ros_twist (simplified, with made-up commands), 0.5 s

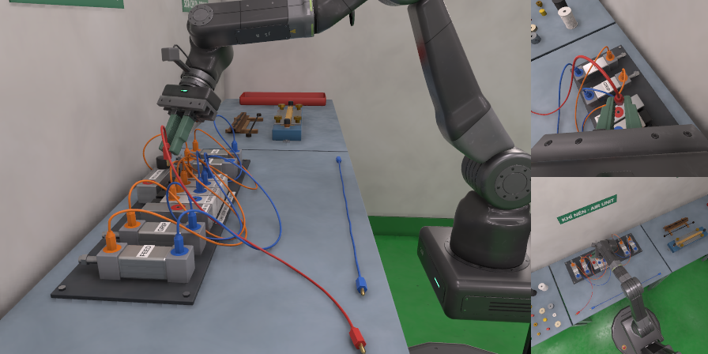R 705 102 972, 27 59 -76, 91 -42 0, 14. Base. Camera 457 857 1194, 9 -93 -34, -100 -9 -1

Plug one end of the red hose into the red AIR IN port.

twist: {linear: {x: -0.016, y: 0.000, z: -0.137}, angular: {x: 0.00, y: 0.00, z: 0.00}}
gripper: {position: 0.000}
cmd_vel: {linear: {x: 0.000, y: 0.000}, angular: {z: 0.000}}
